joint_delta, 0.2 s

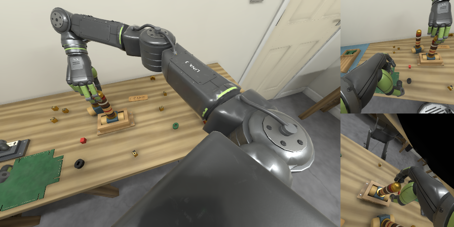R joints 95 9 -89 41 127 -111 -110, 516 -72 205, -1 1 -100, -87 50 1, 42, tips 15 18 124, 24 75 125, 7 76 125, -10 40 66, -22 39 59. L joints 93 72 -77 136 75 -66 76, 402 174 236, 0 -39 -92, -100 1 -1, 29, tips 16 -16 107, 16 -77 108, 6 -44 74, -10 -40 66, -21 -39 59. Torso joints 387. Base. Head -41 53. Camera 78 -48 547, 45 -40 -80, -66 -75 0

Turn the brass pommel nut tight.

R501498499499499501502497t500503500i500499500m500498500r500500500l500500500 L500501500499501501498501t499500501i500499500m500500500r499500501l500500500 B500500500
